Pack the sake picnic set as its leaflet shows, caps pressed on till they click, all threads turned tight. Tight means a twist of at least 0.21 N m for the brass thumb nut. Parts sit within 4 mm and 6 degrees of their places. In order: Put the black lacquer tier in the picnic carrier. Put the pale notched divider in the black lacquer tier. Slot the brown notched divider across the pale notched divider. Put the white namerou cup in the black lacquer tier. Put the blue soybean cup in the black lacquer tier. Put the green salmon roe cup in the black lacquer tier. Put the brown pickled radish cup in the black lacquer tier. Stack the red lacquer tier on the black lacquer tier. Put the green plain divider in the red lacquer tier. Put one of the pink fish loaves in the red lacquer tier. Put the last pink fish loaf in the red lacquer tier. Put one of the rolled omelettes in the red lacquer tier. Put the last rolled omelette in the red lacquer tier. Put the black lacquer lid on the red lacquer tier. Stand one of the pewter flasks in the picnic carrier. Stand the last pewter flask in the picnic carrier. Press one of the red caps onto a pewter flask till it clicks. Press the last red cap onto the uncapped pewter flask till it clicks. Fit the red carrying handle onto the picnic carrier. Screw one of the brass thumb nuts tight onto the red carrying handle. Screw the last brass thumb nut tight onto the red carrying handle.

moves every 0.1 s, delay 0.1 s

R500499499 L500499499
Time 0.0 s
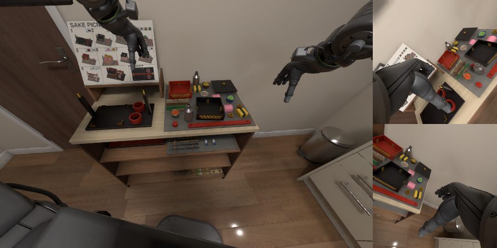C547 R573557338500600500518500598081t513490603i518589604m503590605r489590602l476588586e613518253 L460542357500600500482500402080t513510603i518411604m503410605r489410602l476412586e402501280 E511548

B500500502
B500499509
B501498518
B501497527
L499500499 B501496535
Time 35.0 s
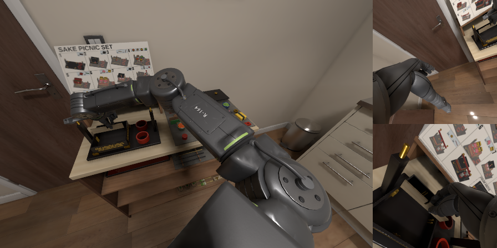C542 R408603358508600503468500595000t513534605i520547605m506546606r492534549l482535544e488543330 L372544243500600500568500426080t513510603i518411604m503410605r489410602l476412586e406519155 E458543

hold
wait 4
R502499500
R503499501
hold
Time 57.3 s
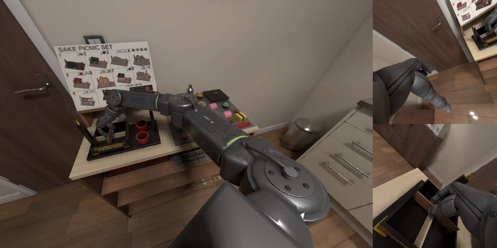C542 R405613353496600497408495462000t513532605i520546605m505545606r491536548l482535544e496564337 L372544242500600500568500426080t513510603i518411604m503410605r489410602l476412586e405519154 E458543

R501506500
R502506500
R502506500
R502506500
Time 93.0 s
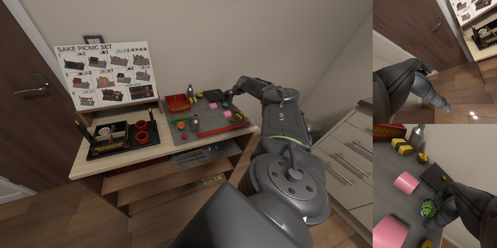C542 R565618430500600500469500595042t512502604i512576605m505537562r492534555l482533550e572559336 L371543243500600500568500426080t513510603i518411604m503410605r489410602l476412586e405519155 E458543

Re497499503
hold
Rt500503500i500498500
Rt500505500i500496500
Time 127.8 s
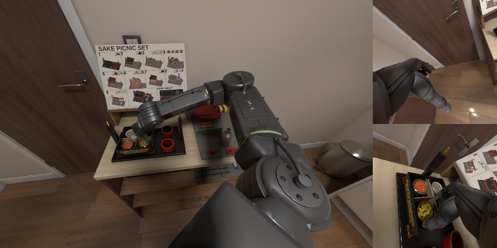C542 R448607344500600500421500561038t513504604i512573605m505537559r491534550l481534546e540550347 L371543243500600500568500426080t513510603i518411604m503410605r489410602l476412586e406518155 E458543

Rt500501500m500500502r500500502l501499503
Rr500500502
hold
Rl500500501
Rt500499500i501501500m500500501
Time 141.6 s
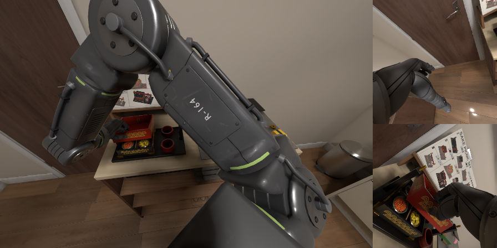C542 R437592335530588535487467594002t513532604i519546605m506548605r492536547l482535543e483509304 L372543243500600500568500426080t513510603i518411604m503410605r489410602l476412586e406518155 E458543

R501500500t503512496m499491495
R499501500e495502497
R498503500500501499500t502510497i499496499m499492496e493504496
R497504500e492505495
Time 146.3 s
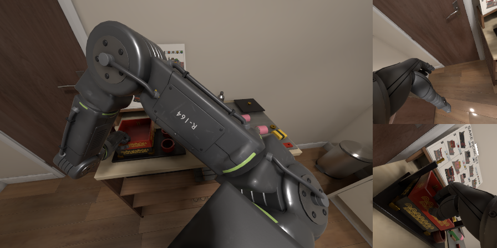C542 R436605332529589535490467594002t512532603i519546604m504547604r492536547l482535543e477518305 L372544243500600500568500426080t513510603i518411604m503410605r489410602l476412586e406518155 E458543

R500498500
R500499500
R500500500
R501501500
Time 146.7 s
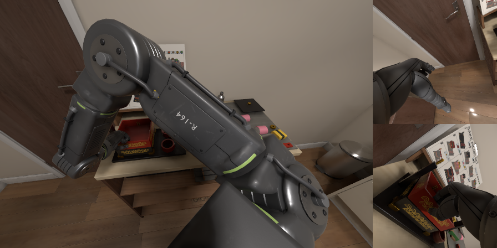C542 R435605333529589535490467594002t512532603i519546604m504547604r492536547l482535543e476518305 L372544243500600500568500426080t513510603i518411604m503410605r489410602l476412586e406519155 E458543

R501502500
R502503499
hold
hold
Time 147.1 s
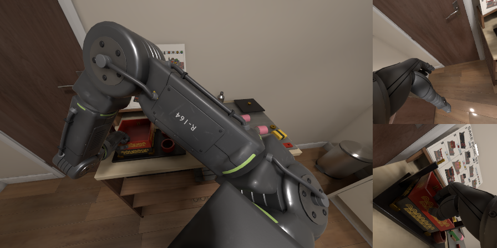C542 R435605333529589535490467594002t512532603i519546604m504547604r492536547l482535543e476518304 L372544243500600500568500426080t513510603i518411604m503410605r489410602l476412586e406518155 E458543

R502501500
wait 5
Rt500505499i500499500m500497499
Rt500499500i500500501m500499500
Ri500501500m500501500
Rt500498500i500502500m500502500
Rt500498500i500503500m500502500
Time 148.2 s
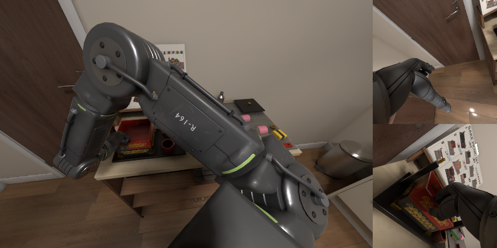C542 R435606333529589535490467594004t512531603i519547605m504548604r492536547l482535543e476519305 L372544243500600500568500426080t513510603i518411604m503410605r489410602l476412586e406518155 E458543

Rt500497500i500503500m500503500
R501498500500501501500t500494500i500507500m500505500r500500501l500499502
R501494500t501497501i500504500m501502501r500498505l500499503
R502483500t501498501m501501501r500499504l500498504e506489496
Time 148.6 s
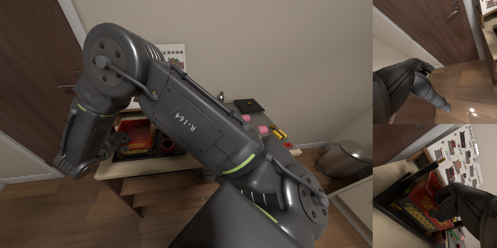C542 R435606333529589535490467594011t512528603i519550605m504552604r492536547l482535544e476519305 L372544243500600500568500426080t513510603i518411604m503410605r489410602l476412586e406518155 E458543

R504472501m501500501l500500503e512481496
R514467510499499502500t500499500r500500502l500500501e525475508
R525467520497499504500l500500501e539474524
R538472532496498507500l500500501
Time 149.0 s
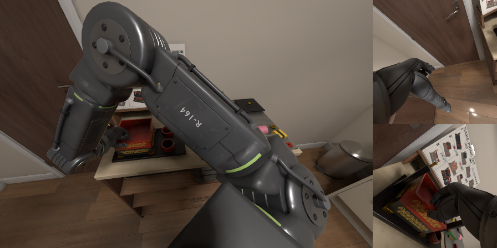C542 R437597334527590534491467594015t513525604i519553605m506553605r492535552l481534547e484511307 L372544243500600500568500426080t513510603i518411604m503410605r489410602l476412586e406518155 E458543

R545477539495498508500r500499503l501499503
R550482542494498509500l501499502
R551486543494498509500e572490537
R552490543494498508500e580504543
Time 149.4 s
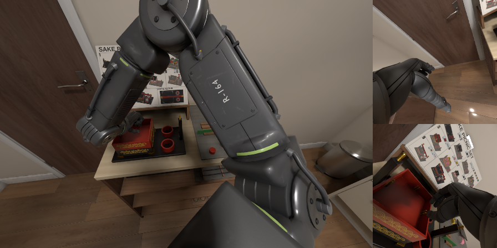C542 R449590345519594530491471595016t513525604i519553605m506553605r492534555l482533550e499504316 L372544243500600500568500426080t513510603i518411604m503410605r489410602l476412586e406518155 E458543

R552493544495498508500e586519546
R553498544495499508500e591532543
R554501543495499509500e594543535
R555505541495498509500e595552525
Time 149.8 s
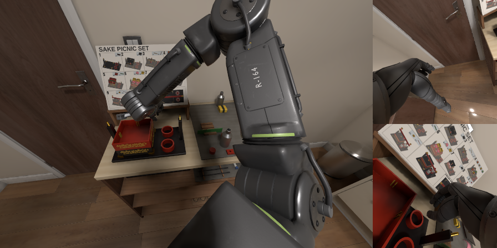C542 R466588360509597523491477597016t513525604i519553605m506553605r492534555l482533550e527508330 L371544243500600500568500426080t513510603i518411604m503410605r489410602l476412586e406519155 E458543

R556508539494498510500e594560514
R558512534494498511500e592572503
R560515529493498511500e588582491
R563518520493498512500e583591477
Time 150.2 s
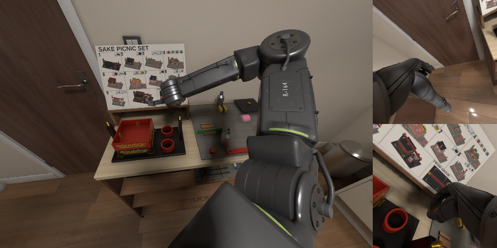C542 R486590374496599515491485598016t513525604i519553605m506553605r492534555l482533550e567534336 L371544243500600500568500426080t513510603i518411604m503410605r489410602l476412586e405519154 E458543

R565519512493498512500
R567519501493498513500e565582449
R566518493493498513500e555567440
R566517485493498513500e547553433
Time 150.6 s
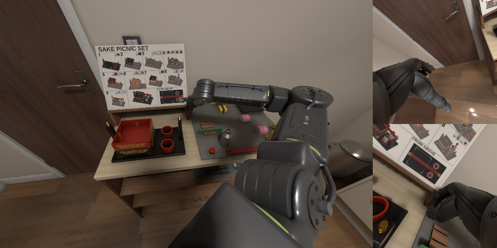C542 R506597378481598506489492599016t513525604i519553605m506553605r492534555l482533550e591563321 L371543243500600500568500426080t513510603i518411604m503410605r489410602l476412586e405518154 E458543

R562518480493498512500e537543432
R552523479494498510500e527533439
R538528482495498507500e517527451
R523530488
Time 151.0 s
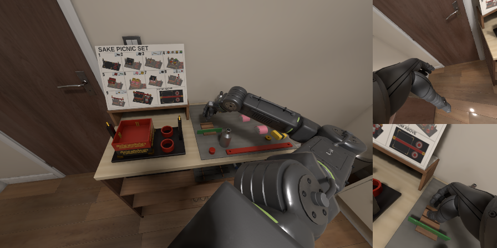C542 R526604372468595497487498599016t513525604i519553605m506553605r492534555l482533550e601576300 L371543243500600500568500426080t513510603i518411604m503410605r489410602l476412586e405518155 E458543

R511527494
R504518497
hold
R500502499
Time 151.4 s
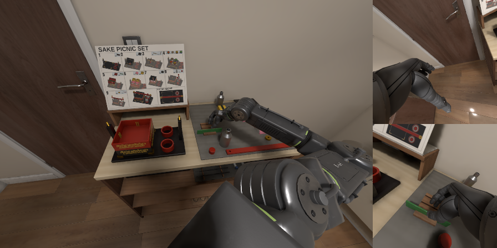C542 R530612370466594495486500599016t513525604i519553605m506553605r492534555l482533550e602578296 L371544243500600500568500426080t513510603i518411604m503410605r489410602l476412586e405518155 E458543

hold
hold
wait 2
R500509500
R500518501
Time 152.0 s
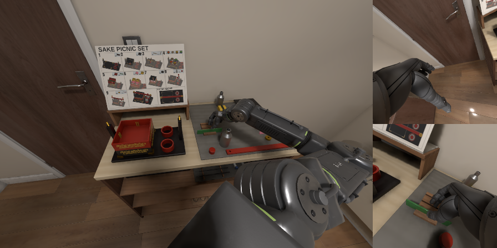C542 R530612370466594495486500599016t513525604i519553605m506553605r492534555l482533550e602578296 L371544243500600500568500426080t513510603i518411604m503410605r489410602l476412586e405518155 E458543

R500523501
R501521500e499504499
R501513500
R501506499
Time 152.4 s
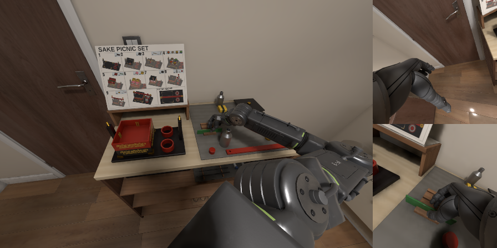C542 R530619370466594495486500599016t513525604i519553605m506553605r492534555l482533550e602578296 L371544243500600500568500426080t513510603i518411604m503410605r489410602l476412586e405518155 E458543

hold
R500500499t500502500i500499500m500497500
Rt500504500i500496500m500495500
Rm500495500
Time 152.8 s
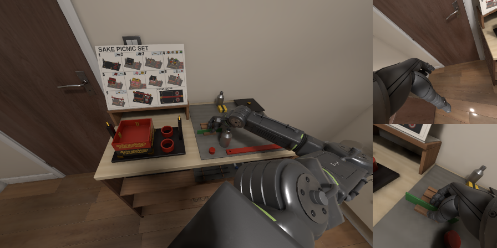C542 R530620370466594495486500599015t513525604i519553605m506553605r492534555l482533550e602579296 L371543243500600500568500426080t513510603i518411604m503410605r489410602l476412586e405518155 E458543

Rt500504500i500496500m500495500
Rt500504500i500496500m500495500
Rt500504500i500496500m500495500
Rt500504500i500496500m500495500
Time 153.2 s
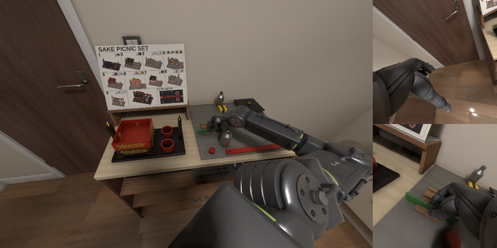C542 R530620370466594495486500599005t513530604i520548605m506546605r492534555l482533550e602579296 L371543243500600500568500426080t513510603i518411604m503410605r489410602l476412586e405518155 E458543

Rt500499500i500496500m500499499
Rt500501500m499498499
Rt500506498i500499499m499496498r500500499
R500498499t501510497m499495498r500500497l500500498
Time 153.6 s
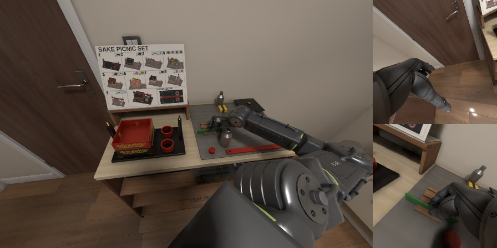C542 R530620370466594495486500599002t513530605i520544606m506545605r492534555l482533550e602579296 L371544243500600500568500426080t513510603i518411604m503410605r489410602l476412586e405518155 E458543

R496489500i500499499
R490477501i499497499m500495498l501500498
R474468504t500505498i499498499r500500498l501500498
R460465507500500499500t500505499i499497499m500496498
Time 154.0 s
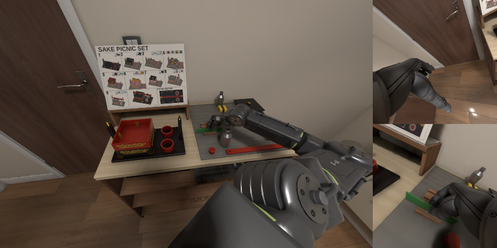C542 R528616370466594495487500599000t513532604i520545605m505544606r492533552l482533548e601577299 L371543243500600500568500426080t513510603i518411604m503410605r489410602l476412586e405518155 E458543

R448465508e480466553
R443466509t500506498r499501499l500501499e475456556
R440467508501500499500t500507497
R438469507t500508497m499496498r500501498l500501499
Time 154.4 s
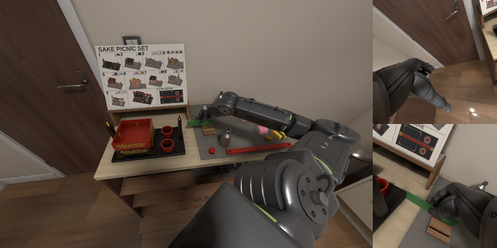C542 R513606373467594495487500599001t513531605i520545605m506544606r492534551l483533546e596568313 L371543243500600500568500426080t513510603i518411604m503410605r489410602l476412586e405518155 E458543

R438470505501500499500l500501498
R438471502500500499500i499496499
R437473497500500499500r500501499
R437475492501500499500e443462533
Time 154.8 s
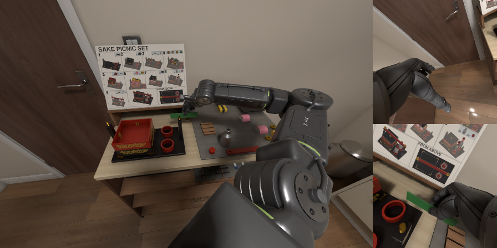C542 R493596375469595495487500599000t513532604i520545605m505544606r492535549l482534544e582554330 L371543243500600500568500426080t513510603i518411604m503410605r489410602l476412586e405518155 E458543

R437479484501500498500e443463527
R439484477501500498500e441467522
R440489469e439468516
R442493465501500499500e438470511
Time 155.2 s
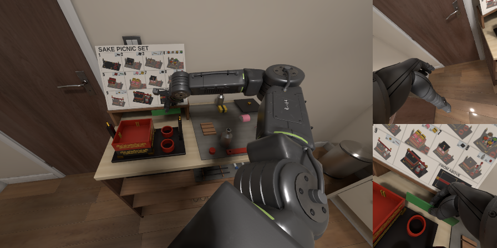C542 R471589371471596496487500599000t513532604i519545605m505544606r492535549l482535544e563541340 L371544243500600500568500426080t513510603i518411604m503410605r489410602l476412586e406518154 E458543

R443496463501500498500
R445499463
R449503466500500499500
R456507471
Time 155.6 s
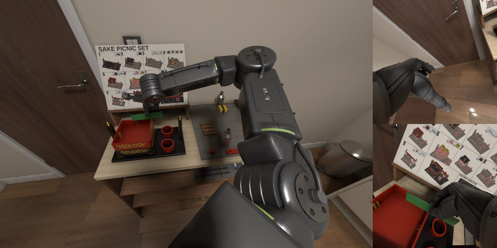C542 R452587359473596497487500599000t513532604i519545605m505544606r492535549l482535544e542532343 L371543243500600500568500426080t513510603i518411604m503410605r489410602l476412586e406518155 E458543

R469513480
R482516488500500500500e474502499
R493513495
Rt500505499i500497499m500497499
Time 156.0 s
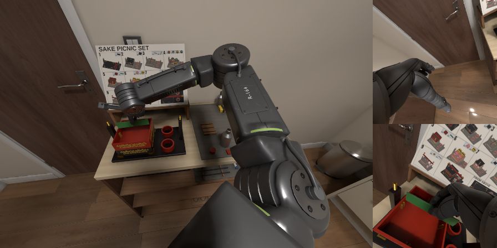C542 R439591352474597497487500599000t513532604i519545605m505544606r492535549l482535544e527532343 L371544243500600500568500426080t513510603i518411604m503410605r489410602l476412586e406518155 E458543

Rl500500501
Rr500500501
hold
hold
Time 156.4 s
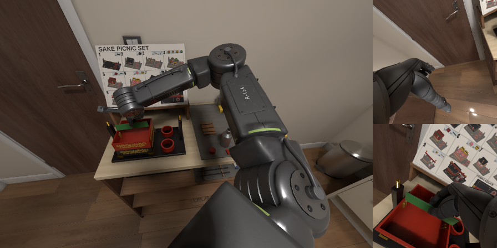C542 R438593351474597497487500599001t512531605i520545605m505544606r492535549l482535545e526532343 L371543243500600500568500426080t513510603i518411604m503410605r489410602l476412586e406518155 E458543

hold
R502501500503499500500
R502502500506498499500
R502502500506499499500
hold
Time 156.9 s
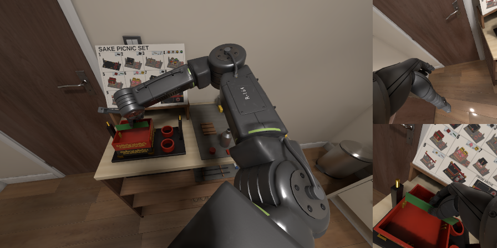C542 R439593351474597499486497599001t512531605i520545605m505544606r492535550l482535545e526532343 L371543243500600500568500426080t513510603i518411604m503410605r489410602l476412586e406518155 E458543

hold
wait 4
R501500499
R501503499
R501505499
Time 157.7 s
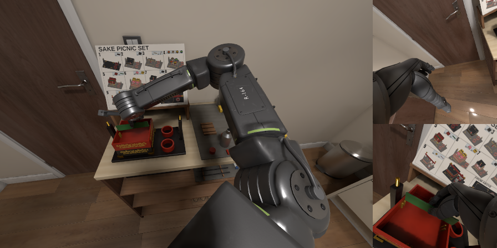C542 R439593352475597502486494599001t512531605i520545605m505544606r492535550l482535545e525532343 L371543243500600500568500426080t513510603i518411604m503410605r489410602l476412586e406518155 E458543

R501506499
R501505500
R500505500
R499505500
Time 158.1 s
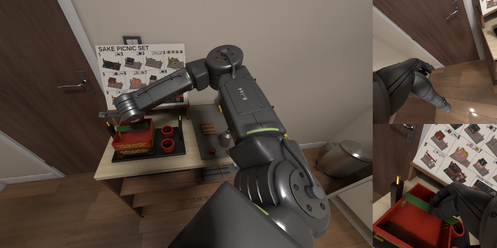C542 R439596351475597502486494599001t512531605i520545605m505544606r492535550l482535545e524533343 L371543243500600500568500426080t513510603i518411604m503410605r489410602l476412586e406518155 E458543

R499505499500500501500
R500506499500500502500
R502506499500500504500
R503506500500500504500
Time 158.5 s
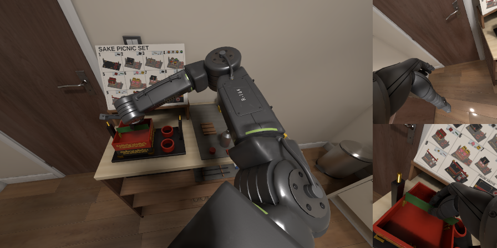C542 R438597351474597502486494599001t512531605i520545605m505544606r492535550l482535545e524534343 L371543243500600500568500426080t513510603i518411604m503410605r489410602l476412586e406518155 E458543

R503506500499500505500
R503506500499500504500
R502506500499500504500
R502506500500500503500
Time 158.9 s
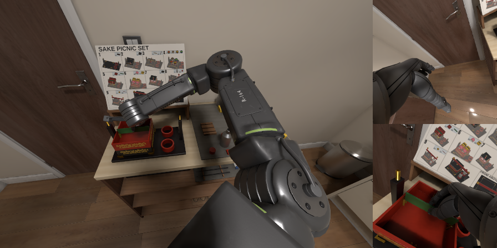C542 R439600351469595502487494599001t512531605i520545605m505544606r492535550l482535545e526536344 L371543243500600500568500426080t513510603i518411604m503410605r489410602l476412586e406518155 E458543

R502506500
R502506500
R501506500
R501506500
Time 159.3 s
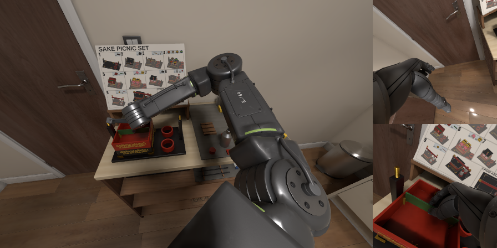C542 R439602351467594501487494599001t512531605i520545605m505544606r492535550l482535545e526538345 L371543243500600500568500426080t513510603i518411604m503410605r489410602l476412586e406518155 E458543

R501506499e497501500
R501506499e497500500
R501506499
R501505500
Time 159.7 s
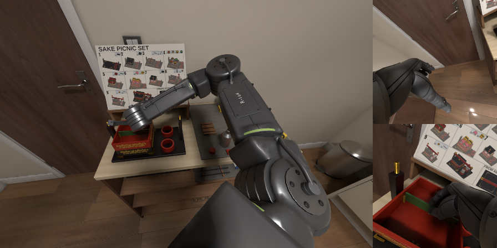C542 R439604351467594501487494599001t512531605i520545605m505544606r492535550l482535545e526538345 L371543243500600500568500426080t513510603i518411604m503410605r489410602l476412586e406518154 E458543

hold
hold
hold
hold
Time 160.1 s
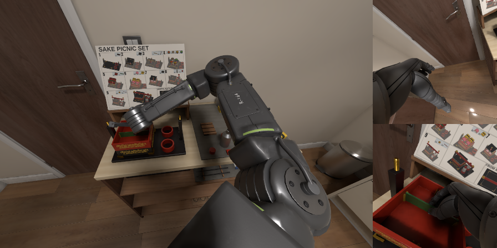C542 R439606352467594501487494599001t512531605i520545605m505544606r492535550l482535545e525539345 L371544243500600500568500426080t513510603i518411604m503410605r489410602l476412586e406519154 E458543

Rt500503499i499499499m500498499
Rt499500500i500499500m500499500
Rt500499500i500501500m500501500
Rt500498500i500502500m500502500
Rt500498500i500503500m500503500
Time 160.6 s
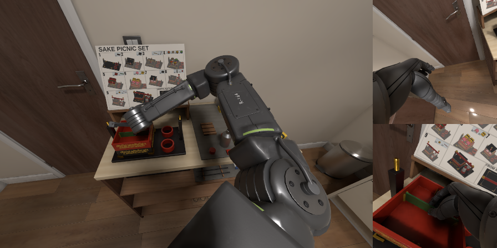C542 R439606352467594501487494599003t512530605i520546605m505545606r492535550l482535545e525539345 L371544243500600500568500426080t513510603i518411604m503410605r489410602l476412586e406518154 E458543

Rt500497500i500503500m500503500
Rt500495500i500507500m500508500r500500502l500500501
Rt500496500m500507499r500499504
R501498499m500505499
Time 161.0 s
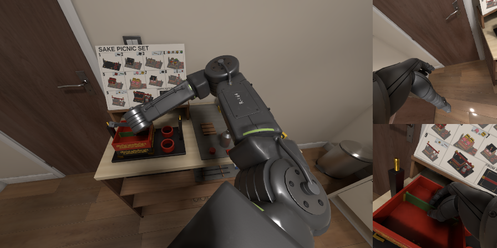C542 R439606352467594501487494599012t512526605i520551605m505551606r492535551l482535546e525539345 L371544243500600500568500426080t513510603i518411604m503410605r489410602l476412586e406518154 E458543

R501494499r500499503l501498503
R501481499
R501469500r500500502
R501464500l500500502
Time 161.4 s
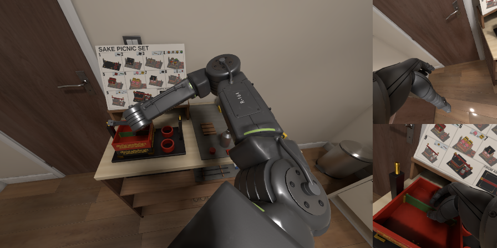C542 R439602351467594501487494599017t512525605i520554605m505554605r492534554l483533548e526538345 L371544243500600500568500426080t513510603i518411604m503410605r489410602l476412586e406518154 E458543

R502467500e506484496
R502478499
hold
hold
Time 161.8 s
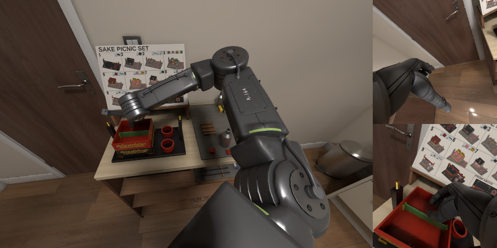C542 R439593351467594502487494599017t512524605i520554605m505554605r492534555l482533550e528533344 L371544243500600500568500426080t513510603i518411604m503410605r489410602l476412586e406519155 E458543

hold
hold
B498497502
B492490508
R502499500 B484479517
